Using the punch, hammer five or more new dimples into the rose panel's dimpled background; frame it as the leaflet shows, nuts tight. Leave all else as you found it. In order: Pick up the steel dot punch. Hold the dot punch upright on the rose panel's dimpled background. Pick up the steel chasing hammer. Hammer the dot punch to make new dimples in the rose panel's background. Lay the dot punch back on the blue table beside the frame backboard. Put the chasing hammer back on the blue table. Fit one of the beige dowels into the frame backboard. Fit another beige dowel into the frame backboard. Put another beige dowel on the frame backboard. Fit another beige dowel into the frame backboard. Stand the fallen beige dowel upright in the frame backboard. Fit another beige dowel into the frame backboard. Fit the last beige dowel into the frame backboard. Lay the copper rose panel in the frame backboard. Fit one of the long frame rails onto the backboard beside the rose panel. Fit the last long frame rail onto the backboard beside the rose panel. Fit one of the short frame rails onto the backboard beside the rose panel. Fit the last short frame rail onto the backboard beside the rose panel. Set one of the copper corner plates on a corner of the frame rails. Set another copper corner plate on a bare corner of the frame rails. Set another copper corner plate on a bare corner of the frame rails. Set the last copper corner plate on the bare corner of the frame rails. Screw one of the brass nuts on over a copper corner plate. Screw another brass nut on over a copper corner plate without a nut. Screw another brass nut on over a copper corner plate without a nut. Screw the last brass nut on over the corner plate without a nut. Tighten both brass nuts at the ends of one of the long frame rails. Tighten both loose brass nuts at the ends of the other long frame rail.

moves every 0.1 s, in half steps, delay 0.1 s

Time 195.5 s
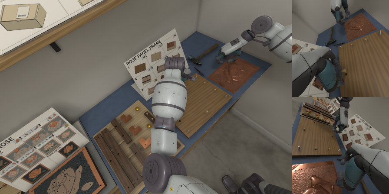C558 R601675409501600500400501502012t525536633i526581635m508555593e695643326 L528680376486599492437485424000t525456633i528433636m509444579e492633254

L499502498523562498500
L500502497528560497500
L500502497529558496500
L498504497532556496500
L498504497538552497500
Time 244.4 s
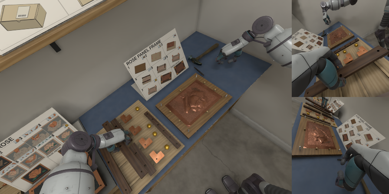C558 R602676408500600500400500503011t524536633i526581635m508554593e687650321 L445676293498599487426489434034t521473653i530419654m505418654e451591185

L596486594479480515500e501506589
L595490592486476518500e503508589
L595492592491474519500e508510588
L595496592494472519500e512510588
L591494594499468518500e517510587
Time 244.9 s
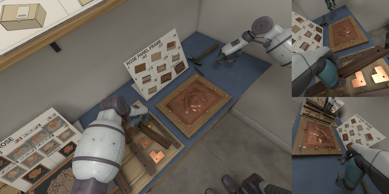C558 R602676408500600500400500503011t524536633i526581635m508554593e687650322 L470673318487594469445467424034t521473653i530419654m505418654e452594210

L591498594503464518500e522514588
L590502593509460516500e524518584
L588500594512458513500e529520580
L587504592517454513500e535526578
L586504591520450510500e540530575
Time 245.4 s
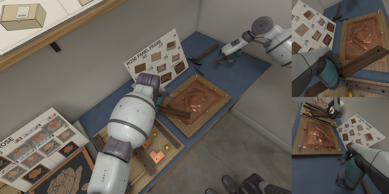C558 R602676408500600500400500503011t524536633i526581635m508554593e687650322 L494672344485593468481465408034t521473653i530419654m505418654e460599234

L585510586525448507500e544538567
L581512584528444504500e549546563
L573512580531442502500e554552557
L568514572533442501500e558556552
L558518562533442498500e558560539
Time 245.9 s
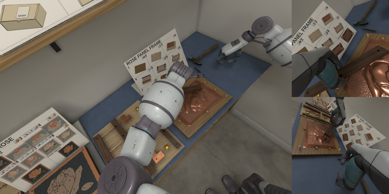C558 R602676408500600500400500503011t524536633i526581635m508554593e687650322 L516675368494599485532488406034t521473653i530419654m505418654e474610251

L547524550532446496500e557560530
L531538532520464497500e543548518
L516544515510484500500
L504532505
hold
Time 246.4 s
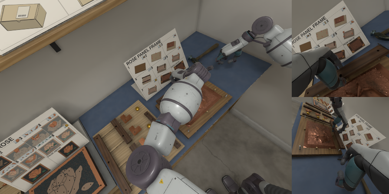C558 R602676408500600500400500503011t524536633i526581635m508554593e687650322 L526683379498600503561504421034t521473653i530419654m505418654e484621256

L499502498
hold
hold
hold
L498500501
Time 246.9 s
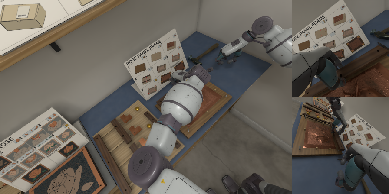C558 R602676408500600500400500503011t524536633i526581635m508554593e687650322 L526683379497600503561504421034t521473653i530419654m505418654e484621256

L497504500499500498500
L499510498
L500514500
L500510500
L500502500
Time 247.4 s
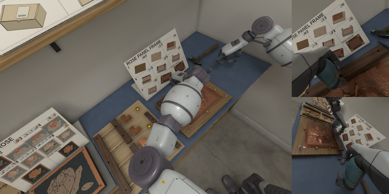C558 R602676408500600500400500503011t524536633i526581635m508554593e687650322 L525686379498600503561503421034t521473653i530419654m505418654e485622256

hold
hold
L500512500
L502522499
L502526499
L498518501t501483496i499511497m501506498
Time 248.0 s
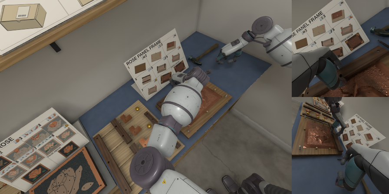C558 R602676408500600500400500503011t524536633i526581635m508554593e687650322 L526689379498600503561503421034t521473653i530419654m505418654e486624255

L498510501t500494499i500504499m500502499
Lt500501500i500499500m500499500
hold
Li500499500m500499500
Lt500501500i500499500m500499500
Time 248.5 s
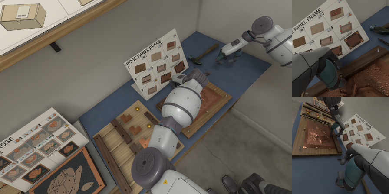C558 R602676408500600500400500503011t524536633i526581635m508554593e687650322 L525691379498600503561503421038t521475653i530417655m505417655e486625255

Lt500503500i500497500m500497500
Lt500506500i500492500m500492500
Lt500505500
hold
L500496500t501500500
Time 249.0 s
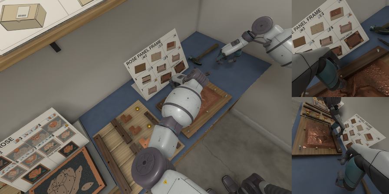C558 R602676408500600500400500503011t524536633i526581635m508554593e687650322 L525691379498600503561503421051t521480653i530409655m505409655e486625255

L500476500t500498500e492486503
L496452495501498502500t500501500i500498500m500498500e483478500
L475442476507494500500t499500500e466480473
L453450450512492499500t500499500i500498500e448488436
L428462426519488499500e439496403
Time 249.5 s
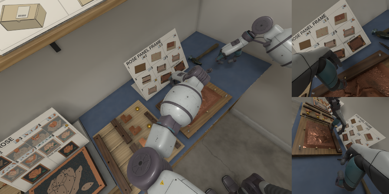C558 R602676409500600500400500503011t524536633i526581635m508554593e687650322 L522682375498600506563506423053t521480653i530407655m505407655e479621249

L415474411520482497500e439500383
L412488403520478497500e445500377
L412490406520476497500e453496381
L412492406518472497500e462494387
L412494406515470497500e469492394
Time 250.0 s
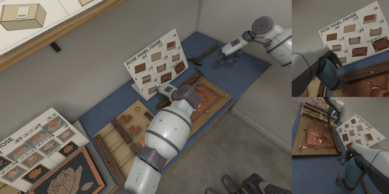C558 R602676408500600500400500503011t524536633i526581635m508554593e687650321 L499675352497597525576519438052t521479653i530406655m505406655e465620217

L412494406510468497500e476486403
L410498407509464496500e479484411
L411498409506462495500e484480420
L413502408504460495500e488480427
L412498411501458494500e490478435
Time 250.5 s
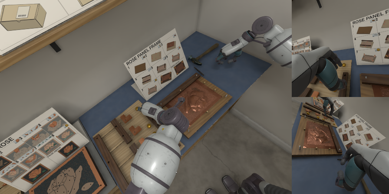C558 R602676408500600500400500503011t524536633i526581635m508554593e687650321 L475674327491594532593520468052t521479653i530406655m505406655e460615193

L411504412498458494500e490478445
L411508412495456494500e490478453
L411506412491454491500e493476460
L409504413489452491500e494476468
L409510413487452489500e494480475
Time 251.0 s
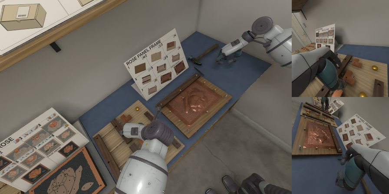C558 R602675409500600500400500503011t524536633i526581635m508554593e687650322 L451674303486596526599513507052t521479653i530406655m505406655e457608180

L411516412483452487500e495484479
L410512415482452486500e495484486
L409514416479450485500e496488495
L413522418478452484500e498496507
L431534439483462487500
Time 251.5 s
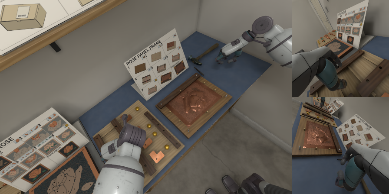C558 R602676408500600500400500503011t524536633i526581635m508554593e687650322 L427678278491599506587505549052t521479653i530406655m505406655e456604176

L455544459489476491500
L480532480
R500500500 L494510495
L500500500498500501500
hold
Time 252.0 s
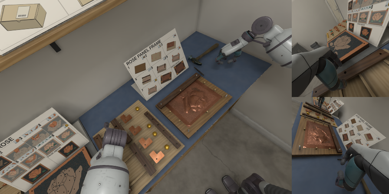C558 R602676408500600500400500503011t524536633i526581635m508554593e687650322 L419685270497600499579504561052t521479653i530406655m505406655e457606177

L500502503
L491512509
L488524514
L491528511
L498524507
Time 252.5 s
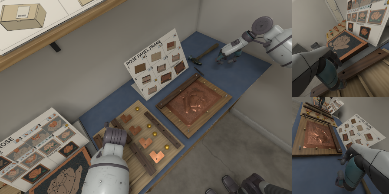C558 R602676408500600500400500503011t524536633i526581635m508554593e687650321 L417688272497600498579504561052t521479653i530406655m505406655e457609180

L498520501
L499516498
L500510500
hold
hold
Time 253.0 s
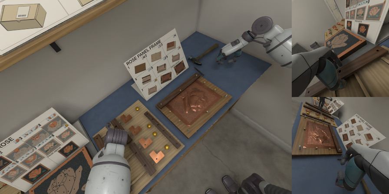C558 R602676408500600500400500503011t524536633i526581635m508554593e687650322 L417693272496600498579504561052t521479653i530406655m505406655e458611181

Lt500498500i500502500m500502500
Lt500494500i500505500m500506500
Li500505500
Lt500495500i500506500m500506500
Lt500496500i500506500m500506500
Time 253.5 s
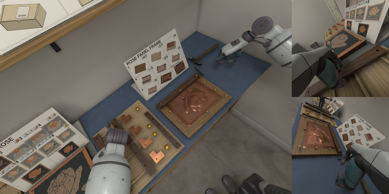C558 R602676408500600500400500503011t524536633i526581635m508554593e687650322 L417693272496600498579504561041t521473653i530411655m505412655e458611181

Lt500496500i500506500m500506500
Lt500501500i500506500m500500499
Lt500495499i500503499m500502499
Lt501486497i500507498m501504498
Lt502478495i500511497m501507498
Lt502478495i500512497
Lt502478495i499513497m500508498
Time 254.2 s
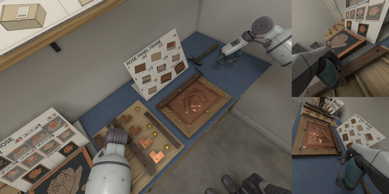C558 R602676408500600500400500503011t524536633i526581635m508554593e687650322 L417693272496600498579504561035t522471653i530416655m506415654e458611181

hold
hold
hold
L500482500
L501460502
L506434508e489474498
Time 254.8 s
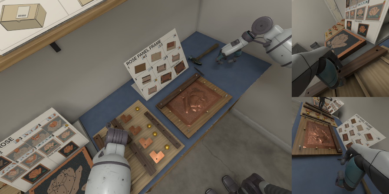C558 R601676408500600500400500503011t524536633i526581635m508554593e687650322 L417690272496600498579504561035t522471653i529416655m506416654e457609180

L515422521500502500500e489474508
L538430552498518497500e492486526
L559446581494534492500e495498548
L573462593491538491500e499508560
L577466595495538494500e502510563
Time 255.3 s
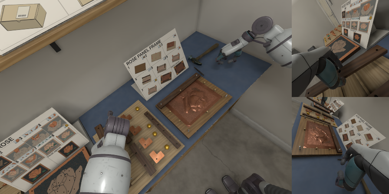C558 R602676408500600500400500503011t524536633i526581635m508554593e687650321 L427673285499600496588503547034t522471653i529416655m506416655e456606188

L583474590495538494500e503512562
L589476584495538494500e506510562
L595478582497538492500e509510560
L598480577498538494500e510510557
L604488570499538496500e510514555
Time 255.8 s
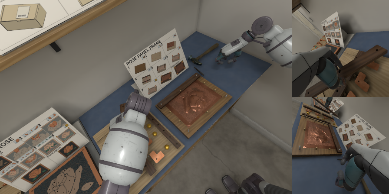C558 R601676408500600500400500503011t524536633i526581635m508554593e687650322 L451666309502600491599499513034t522471653i529416655m506416655e458609205

L607490565499536496500e512514553
L610488559501536494500e516512553
L613492553501536494500e518514549
L616502547502536496500e521518549
L620504541503534498500e523520548
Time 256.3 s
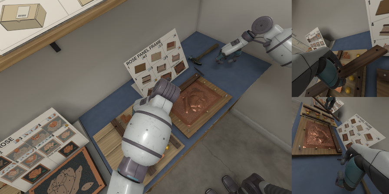C558 R602676408500600500400500503011t524536633i526581635m508554593e687650322 L481664325502599490597496478034t522471653i529416655m506416655e462614220

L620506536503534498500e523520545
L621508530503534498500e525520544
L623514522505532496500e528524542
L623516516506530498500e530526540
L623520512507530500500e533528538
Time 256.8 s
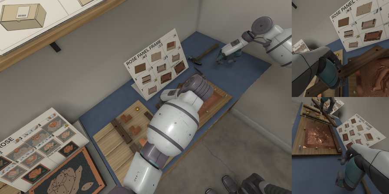C558 R602676408500600500400500503011t524536633i526581635m508554593e687650322 L514667334500600493586496449034t522471653i529416655m506416655e469620232

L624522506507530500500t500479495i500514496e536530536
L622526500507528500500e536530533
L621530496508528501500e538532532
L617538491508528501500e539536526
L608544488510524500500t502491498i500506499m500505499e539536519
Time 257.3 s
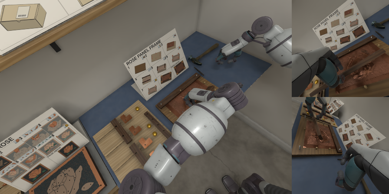C558 R602676408500600500400500503011t524536633i526581635m508554593e687650322 L547674335497600500569502427007t522453649i529429651m506423652e480628242

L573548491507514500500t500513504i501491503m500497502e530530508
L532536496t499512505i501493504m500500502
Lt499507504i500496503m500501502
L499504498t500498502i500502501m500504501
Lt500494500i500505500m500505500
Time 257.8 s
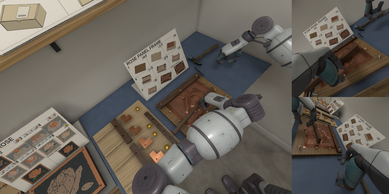C558 R602676408500600500400500503011t524536633i526581635m508554593e687650321 L560683334497600504562505422016t521460653i530424655m506424654e485633243

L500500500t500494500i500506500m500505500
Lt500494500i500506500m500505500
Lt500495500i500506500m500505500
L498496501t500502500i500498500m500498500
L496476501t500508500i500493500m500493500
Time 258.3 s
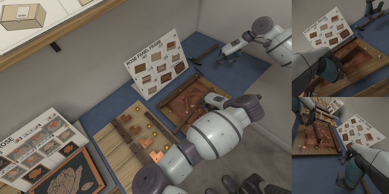C558 R602676408500600500400500503011t524536633i526581635m508554593e687650321 L560683334497600504562505422000t522452654i530432655m506432655e485633243

L488458501t500511500i500489500m500489500
L471464504502496499500t500511500i500489500m500489500
L454484504502490496500m500493500e476484481
L445498506502488496500e473486473
L440502506502490496500e475488469
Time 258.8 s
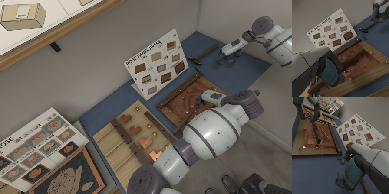C558 R602676408500600500400500503011t524536633i526581635m508554593e687650321 L553676335499600505566505425026t522465653i530419655m506418655e479629240

L443504507502490496500e476492468
L446504507503490498500e479492471
L466502505503494498500
hold
hold
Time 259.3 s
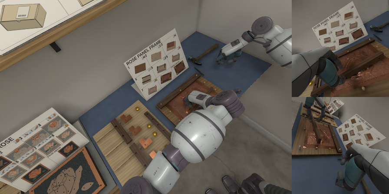C558 R601676408500600500400500503011t524536633i526581635m508554593e687650321 L540676336501600507571504430028t522466653i530418655m506418655e475627234

hold
L500518503i500501500m500501500
L498534504
L498536501
L501524502t500499500
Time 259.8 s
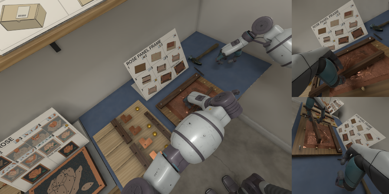C558 R602676408500600500400500503011t524536633i526581635m508554593e687650321 L540681337501600507571504430027t522466653i530419655m506418655e476629233

L501522502
L501520502e502502499
L500512500
hold
hold
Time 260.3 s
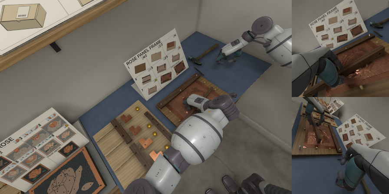C558 R602676408500600500400500503011t524536633i526581635m508554593e687650321 L540686337501600507571504430026t522465653i530419655m506419655e477630232

Lt500496500i500504500m500504500
Lt500495500i500506500m500505500
Lt500495500i500506500m500505500
Lt500495500i500506500m500505500
Lt499495500i500506500m500505500
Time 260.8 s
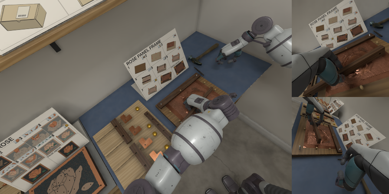C558 R602676408500600500400500503011t524536633i526581635m508554593e687650321 L540686337501600507571504430015t522460654i530425655m506424655e477630232

Lt499500500i500501500m500505500
Lt500495498i500504498m500501499
Lt501485495i500509496m500503497
Lt502476492i499514495m500505497
Lt503475491i499516494m500507497
